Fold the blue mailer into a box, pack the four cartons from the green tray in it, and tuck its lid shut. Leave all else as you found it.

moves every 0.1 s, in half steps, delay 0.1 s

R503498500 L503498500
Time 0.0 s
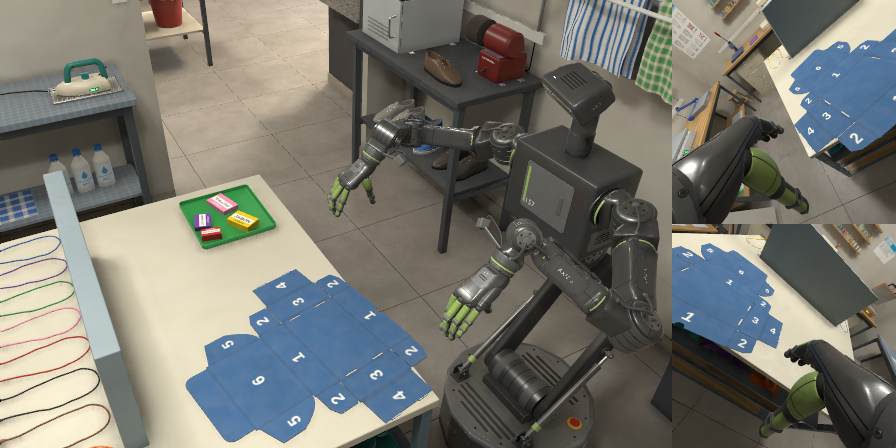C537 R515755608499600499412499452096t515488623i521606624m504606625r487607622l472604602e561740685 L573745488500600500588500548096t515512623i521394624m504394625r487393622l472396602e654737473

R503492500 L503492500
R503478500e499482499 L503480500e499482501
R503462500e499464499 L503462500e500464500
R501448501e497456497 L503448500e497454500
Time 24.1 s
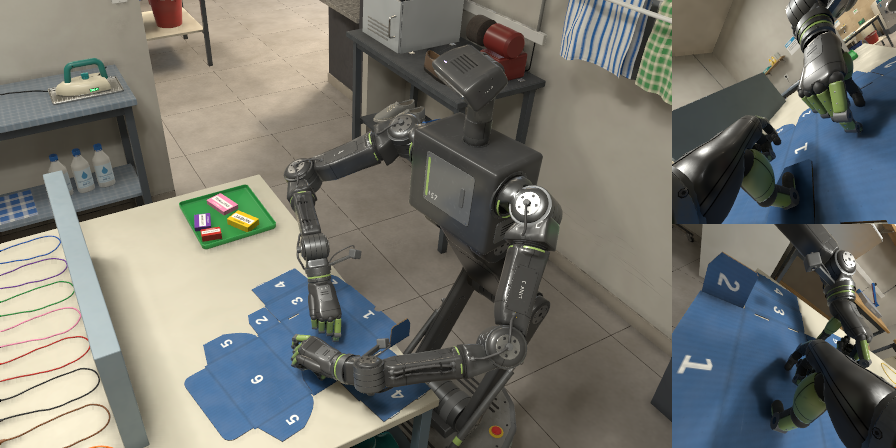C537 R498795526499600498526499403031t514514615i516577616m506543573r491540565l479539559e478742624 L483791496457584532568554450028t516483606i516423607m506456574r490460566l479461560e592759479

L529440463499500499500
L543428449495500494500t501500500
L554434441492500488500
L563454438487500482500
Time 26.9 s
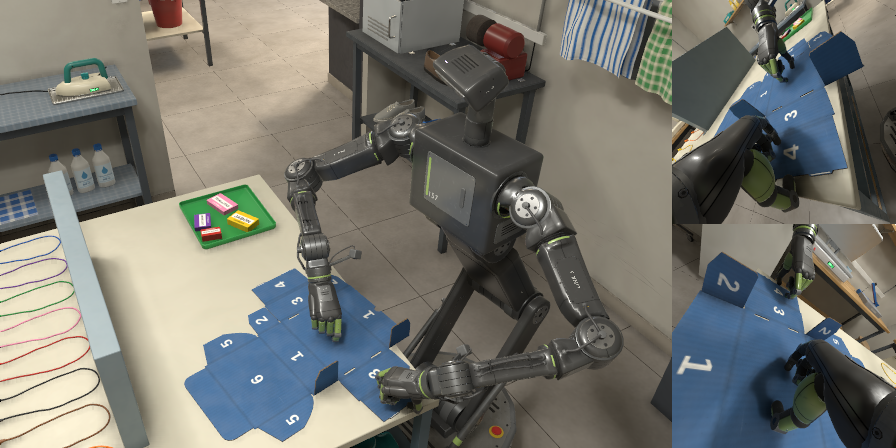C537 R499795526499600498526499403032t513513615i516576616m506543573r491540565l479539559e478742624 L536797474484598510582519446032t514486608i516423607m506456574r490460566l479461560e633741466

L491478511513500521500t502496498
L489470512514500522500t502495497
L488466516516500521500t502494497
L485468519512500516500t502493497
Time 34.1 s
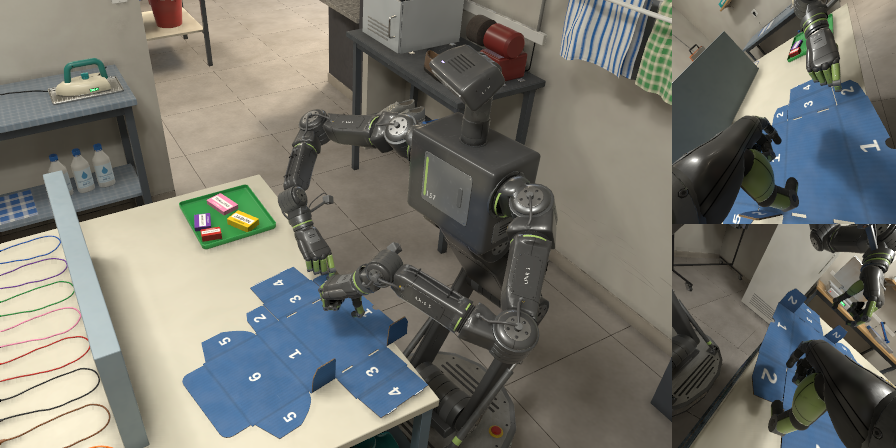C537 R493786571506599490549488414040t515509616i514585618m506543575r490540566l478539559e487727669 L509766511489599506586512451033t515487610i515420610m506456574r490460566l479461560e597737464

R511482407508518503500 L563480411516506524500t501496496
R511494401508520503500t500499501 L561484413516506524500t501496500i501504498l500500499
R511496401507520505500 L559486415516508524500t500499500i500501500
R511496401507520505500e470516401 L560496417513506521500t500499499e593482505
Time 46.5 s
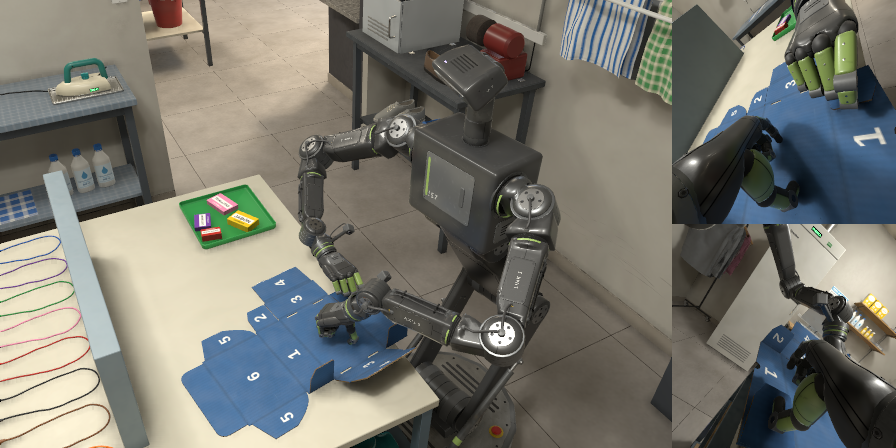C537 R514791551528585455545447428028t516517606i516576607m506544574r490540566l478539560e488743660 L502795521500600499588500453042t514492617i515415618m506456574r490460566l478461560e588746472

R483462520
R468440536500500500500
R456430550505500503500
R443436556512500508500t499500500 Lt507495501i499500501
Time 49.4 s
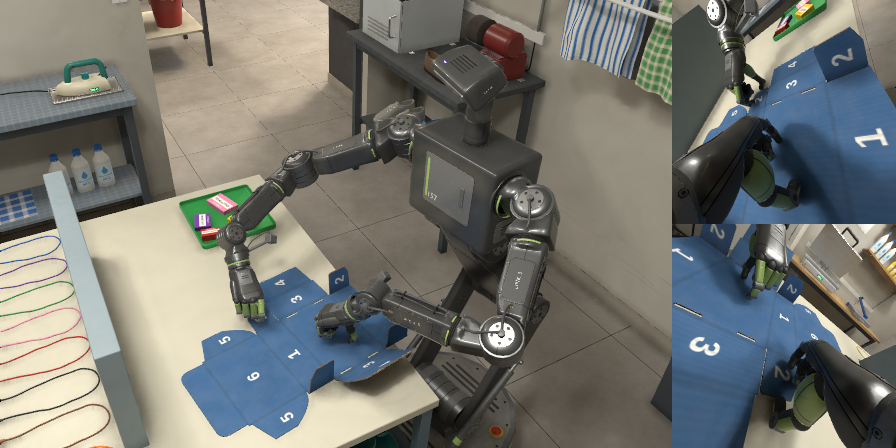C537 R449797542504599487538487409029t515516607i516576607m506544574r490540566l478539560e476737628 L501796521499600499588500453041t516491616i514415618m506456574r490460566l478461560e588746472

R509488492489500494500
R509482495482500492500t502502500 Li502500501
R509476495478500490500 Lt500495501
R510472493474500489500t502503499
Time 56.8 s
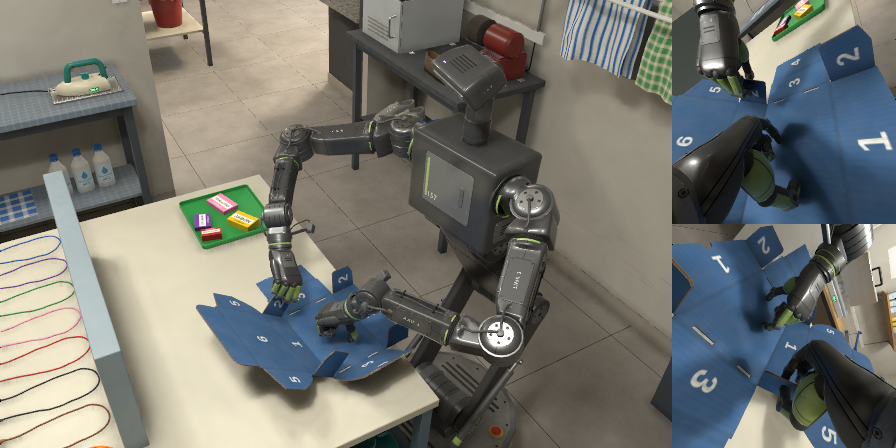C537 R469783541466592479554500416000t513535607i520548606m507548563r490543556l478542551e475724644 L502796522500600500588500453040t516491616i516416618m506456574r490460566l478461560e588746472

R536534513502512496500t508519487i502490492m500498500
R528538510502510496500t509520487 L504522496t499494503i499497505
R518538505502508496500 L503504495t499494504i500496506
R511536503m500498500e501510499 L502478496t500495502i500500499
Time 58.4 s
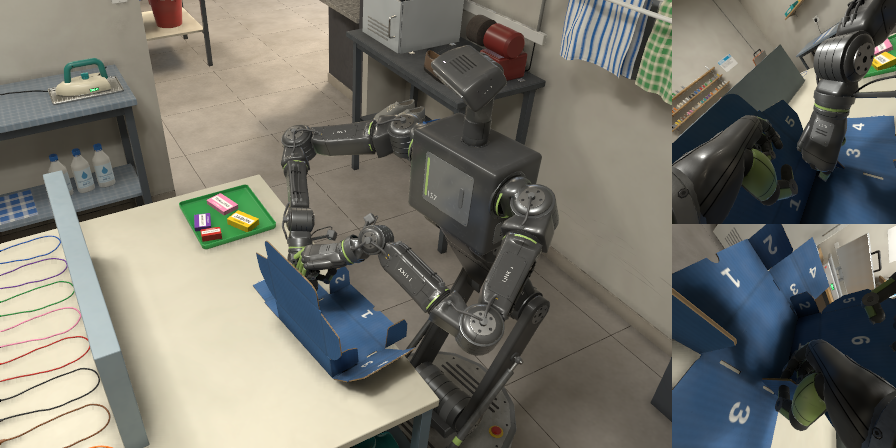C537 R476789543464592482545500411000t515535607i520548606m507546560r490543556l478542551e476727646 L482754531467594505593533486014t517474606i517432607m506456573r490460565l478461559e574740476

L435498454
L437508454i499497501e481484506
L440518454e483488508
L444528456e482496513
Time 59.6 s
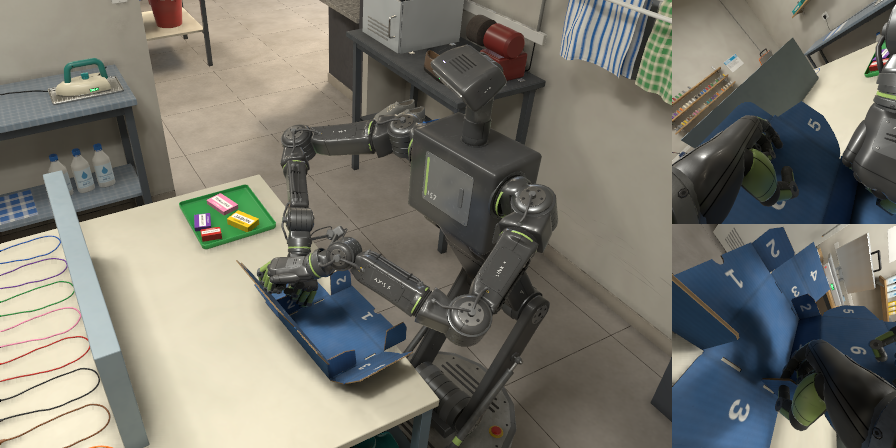C537 R476789543464592482545500411000t515535607i520548606m507546560r490543556l478542551e476727646 L471754521467594503593533484017t517475606i517431608m506456574r490460566l479461560e573736475

L601516493485522489500
L601520487484524488500
L601522484482526486500e567476461
L603522486482526486500
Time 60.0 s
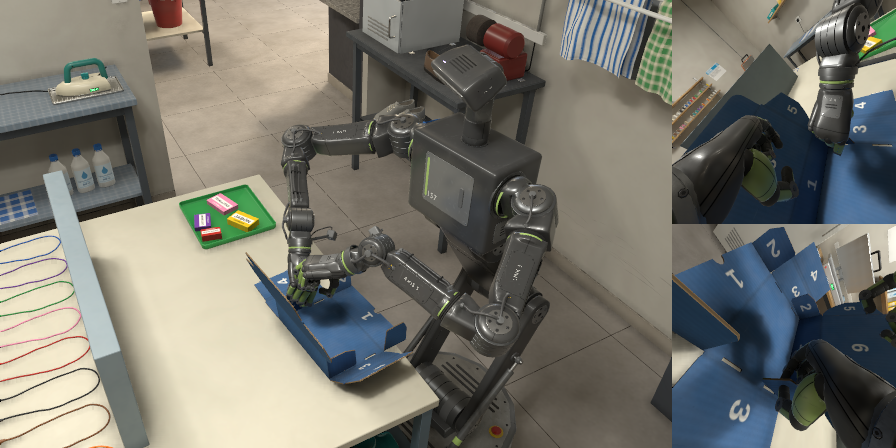C537 R476789543464592482545500411000t515535607i520548606m507546560r490543556l478542551e476727646 L493757519474596497591524466017t517475606i517431608m506456574r490460566l479461560e588734466

L601524487482526489500
L600526489482526489500
L598532493481528493500
L595538495479530497500
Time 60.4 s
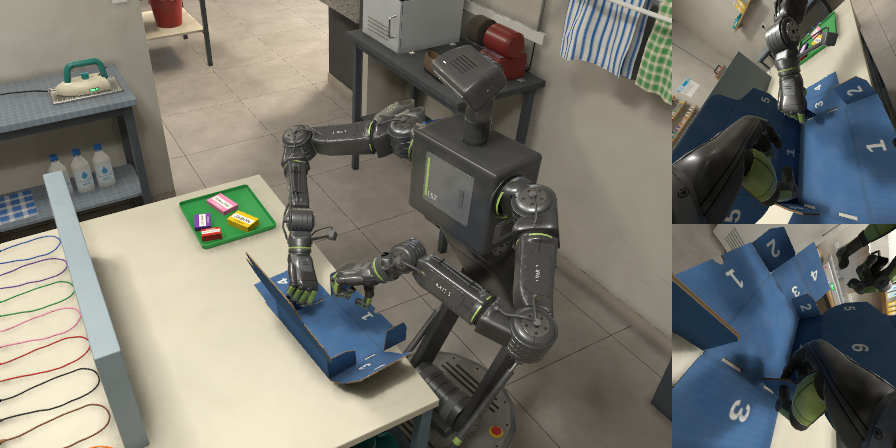C537 R476789543464592482545500411000t515535607i520548606m507546560r490543556l478542551e476727646 L517764516479597486582510444017t517475606i517431608m506456574r490460566l479461560e604731461

L591544499482530500500
L585546502481528503500
L572540503484524503500
L556532503486520502500
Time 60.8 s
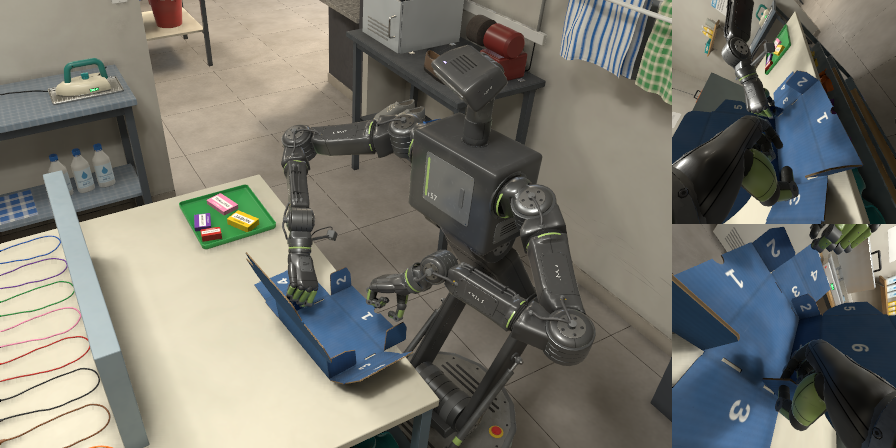C537 R476789543464592482545500411000t515535607i520548606m507546560r490543556l478542551e476727646 L533773516474594478570503429017t517475606i517431608m506456574r490460566l479461560e621730460

L532518503493512501500
R500512503
hold
hold
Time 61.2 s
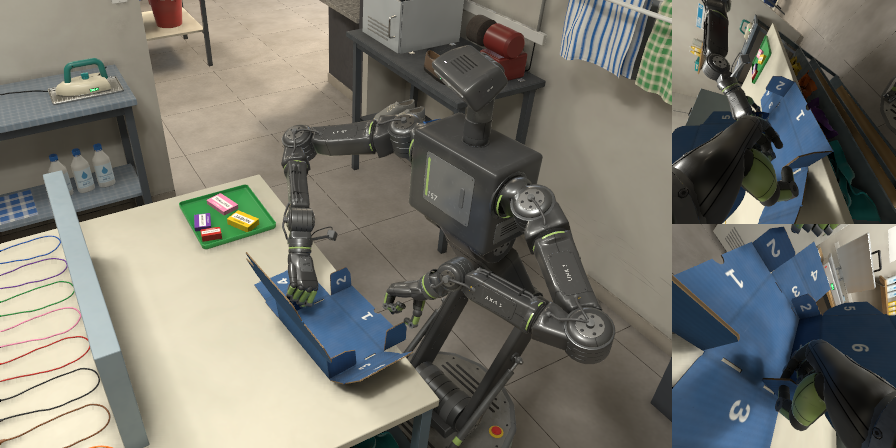C537 R476789543464592482545500411000t515535607i520548606m507546560r490543556l478542551e476727646 L539776516471593476565500424017t517475606i517431608m506456574r490460566l479461560e625730460

R503516506500506497500 L495520491493506507500
R505520509501512499500 L492542485486512515500t500496500i500505500
R504520507503510497500 L495548488486508518500
R500514506 L496538496489502515500t500496500
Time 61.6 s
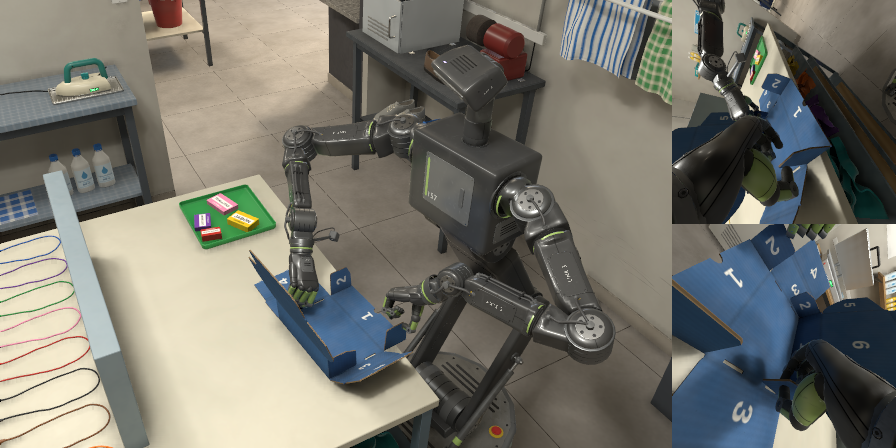C537 R477790544462591483540500409000t514535607i520548606m507546560r490543556l478542551e477728646 L537782514464589472561500421014t517474606i517433608m506456574r490460566l479461560e628733462

L499524501492500509500i501505500
L500512503497500505500t500498500i500505500
L501512501499500501500t500498500i500505500
L504510502t500497500i500505500
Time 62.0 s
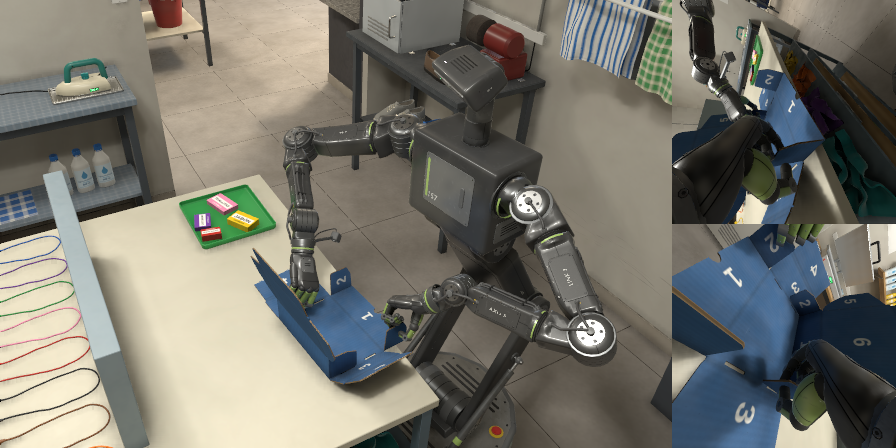C537 R477790544463591484540500408000t514535607i520548606m507546560r490543556l478542551e477728647 L536785513457585468560501420008t517470606i518438608m506457571r490460566l479461560e629735463

L503510503500504497500t501497500i501505500
L501508504501506499500t501497500i501505500
L501508504500506500500t500497500i501505500
L501508501499506499500t500496500i501505499
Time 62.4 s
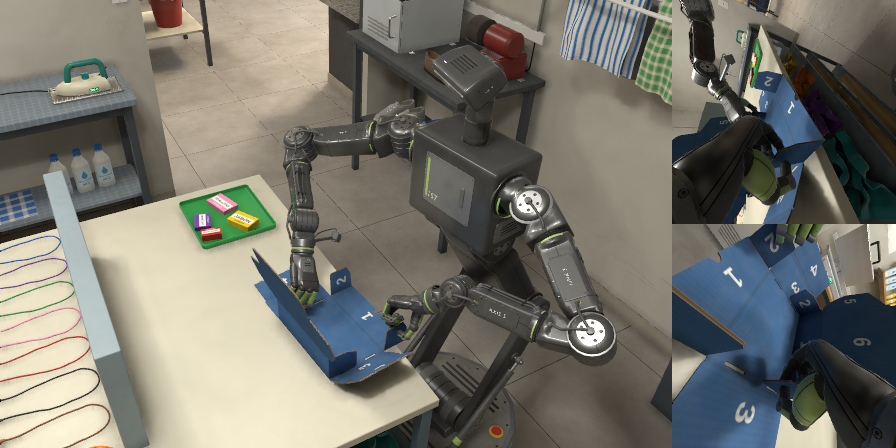C537 R477790544463591484540500408000t514535607i520548606m507546560r490543556l478542551e477728647 L536785514456585470558501418002t518467606i519444608m506457570r490460566l479461560e629735463

L501510501i500504499
L501510501502502496500t500501500i500501500
L497508497508500488500t500498498i500504498m500500503r500500499l500500499
L492504491514500477500t501491495i502509494m500500501r500500497l501500497
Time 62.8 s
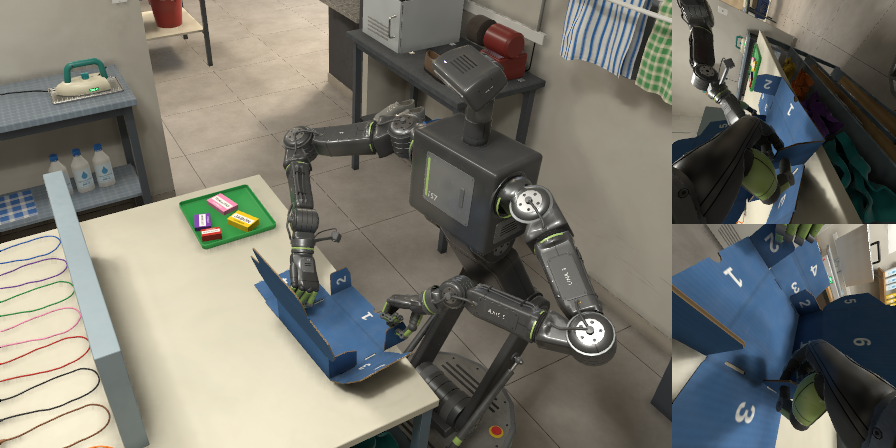C537 R477790544463591484540500408000t514535607i520548606m507546560r490543556l478542551e477728647 L536785514457586472555501417000t518465606i519447608m506457570r490460566l479461560e627734462

L485502486519500470500t502485491i503514489m500499498
R500512503 L480498486522500467500t502484491m500500497r500500497
L478496487522500467500t502483491i503514491m500500497r500500497l501500497
L479496489522500467500m500500497r500500497e449486494
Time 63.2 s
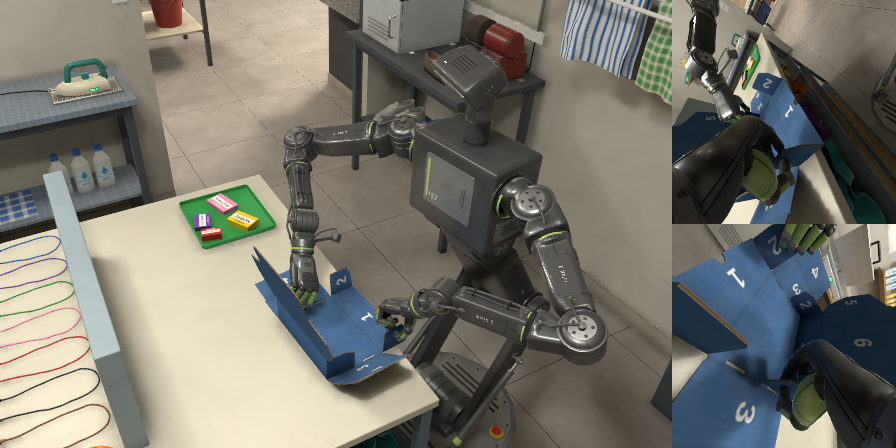C537 R477790544463591484540500408000t514535607i520548606m507546560r490543556l478542551e477728647 L534786512476596485555500417000t518464605i520450606m506456568r490460563l479461557e619730460

L481498488522498467500m500500497r500500497
L480498486520498466500i503515489m500500497r500500497l500500498
L481500488522500467500
L481500488522500467500t502484490m500499498r500499497l500499498
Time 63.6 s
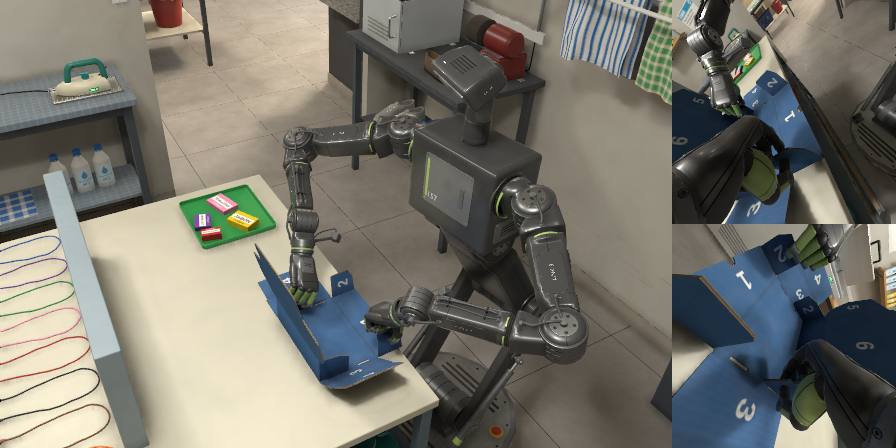C537 R476790544463591484540500408000t514535607i520548606m507546560r490543556l478542551e477729647 L530786510503600502556500417000t518463606i520449607m506456564r490460559l479461553e608730460

L481504488522500467500
L481508488522500467500
L481512488522500467500
L482518486520500469500r499499499l500499499
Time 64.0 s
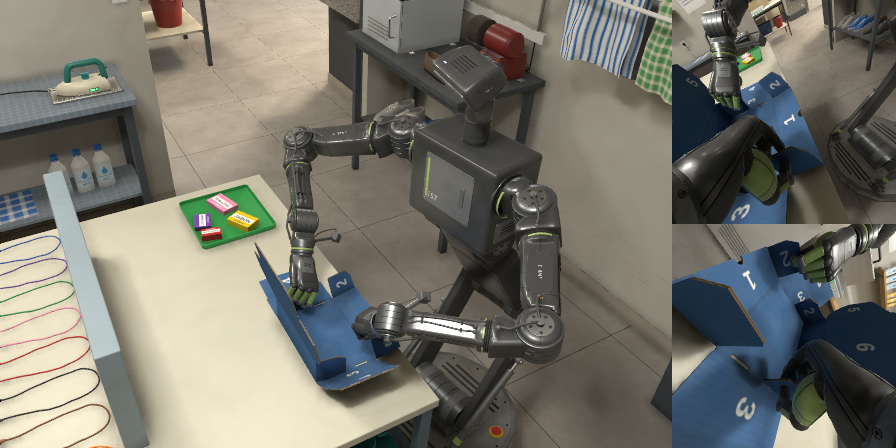C537 R476790545463591484539500408000t514535607i520548606m507546560r490543556l478542551e477729647 L528785509524596516555500417000t518464606i520450607m506454562r491460557l479460552e597732463

L488520489514498480500
L497520494505498490500
Lr500498499l500499499
hold
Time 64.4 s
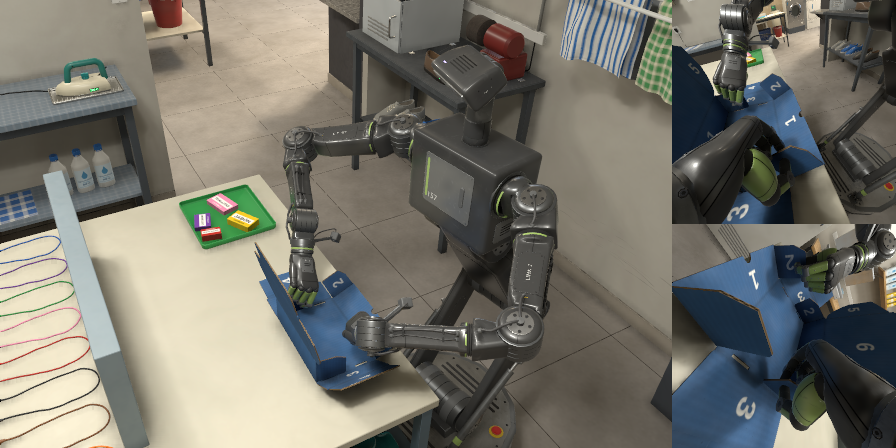C537 R476790545463591484540500408000t514535607i520548606m507546560r490543556l478542551e477729647 L526785508534591523555500417000t518464605i520450607m506454562r490459557l479459551e592733464

L504520496500500497500
L504522496500512497500
L503524497502524496500
L501524499502528496500
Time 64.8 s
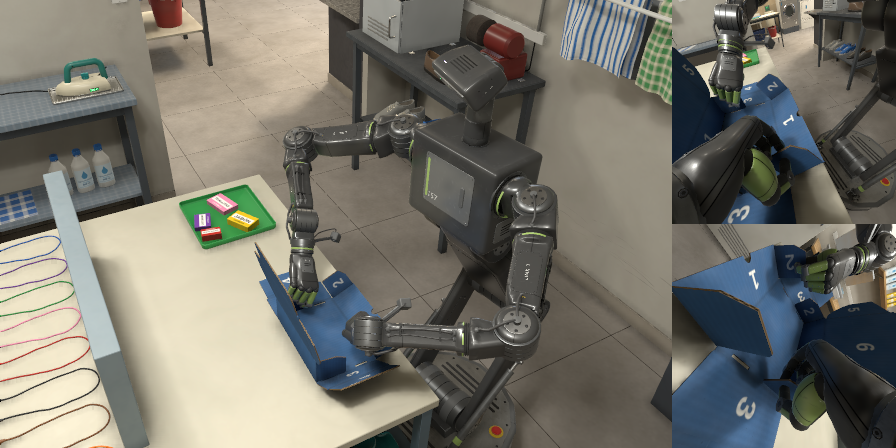C537 R476790545463591484540500408000t514535607i520548606m507546560r490543556l478542551e477729647 L525785508537591519545500411000t519464605i520450607m506454561r490457556l478458550e589733465

L503526497502530496500e462504518
L503526495502530496500
L502528493500528494500
L499528490502518487500
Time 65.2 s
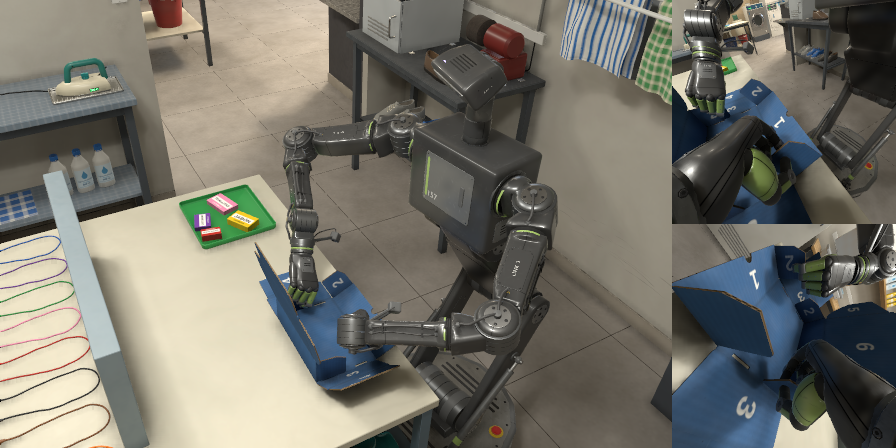C537 R476790545463591484540500408000t514535607i520548606m507546560r490543556l478542551e477728646 L525785508541590512527500404000t521463604i519448607m506454561r490457556l478458550e581733469

L495526486505506482500
L491526481503500489500
L490526480499496501500
L488524478495496510500
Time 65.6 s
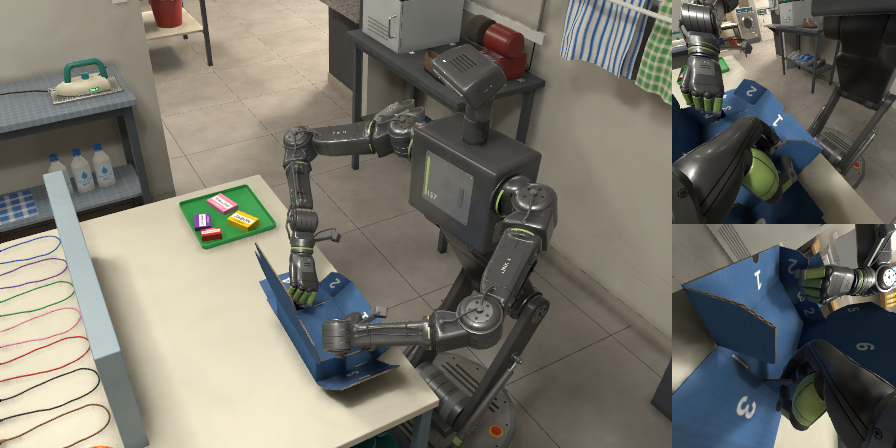C537 R476790545463591484540500408000t514535607i520548606m507546560r490543556l478542551e477728646 L522786506546588513526500403000t522462604i519448607m506454561r490457556l478458550e575733472

L487522479496496514500
L485518484496496517500
L487516488495498515500
L491512492497500511500
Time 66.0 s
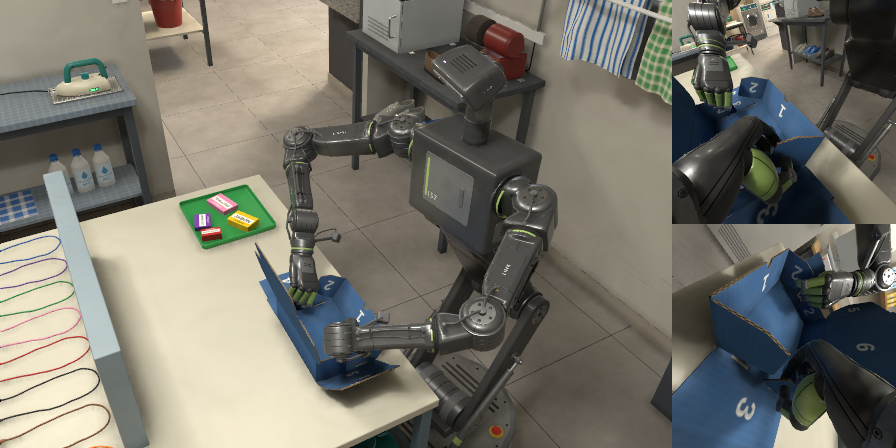C537 R476790544463591484540500408000t514535607i520548607m507546560r490543556l478542551e477728647 L518788503537592511528500404000t522462605i520449607m506454562r490457556l478458550e576733472

hold
hold
L501506499499500501500
Rt506518489 Lt498485492i503514490
Rt506516490i502490491 L496512498498502507500t498486493i503513491
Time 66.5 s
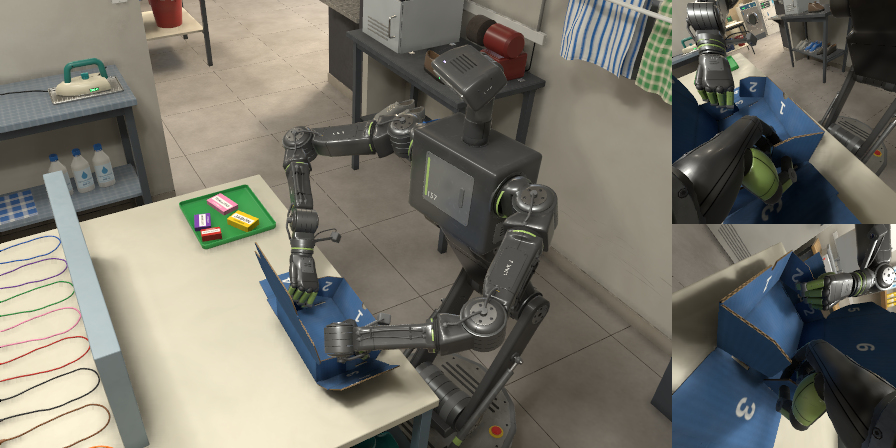C537 R476790544463591484539500408000t514535607i520548606m507546560r490543556l478542551e477728647 L517789503535593510528500404000t522463605i519449607m506454562r490457556l478458550e576734472

R501510501501502499500t506515491i502491492 L492518497497502511500t498487493
R499510501498508504500i502492493 L488522495497502511500t497488493i502512492
R496510504495512512500t505514492 L488526492497500511500t497488494i502511493
R494508508490504522500 L488528492495498512500t497489494
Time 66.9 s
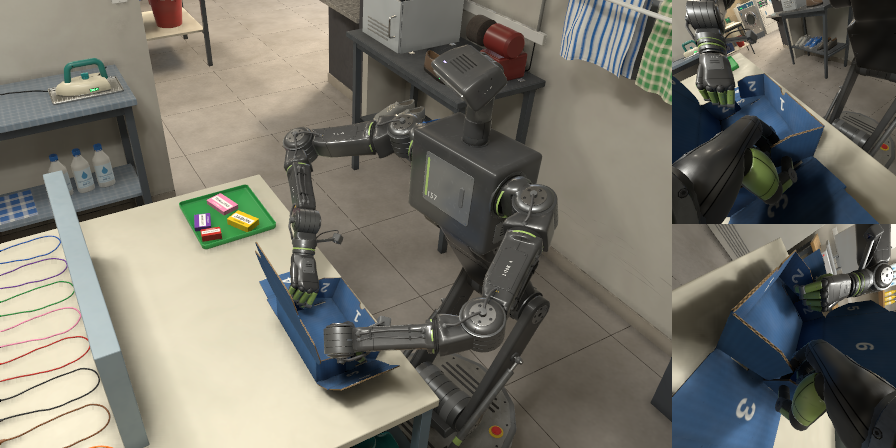C537 R476790545455588483535500406000t515534607i520548606m507546560r490543556l478542551e478731647 L514792501527596508527500404000t522463605i520449607m506454561r490457556l478458550e576735472

R492508509488492529500t505513493i502493494 L491528492495498515500
R495508510488488529500t504513493 L495526494495500518500i502510494e519504491
R497508508487490530500 L499522496493500519500
R498508504487494530500i502493495 L500518497495500515500i502510494
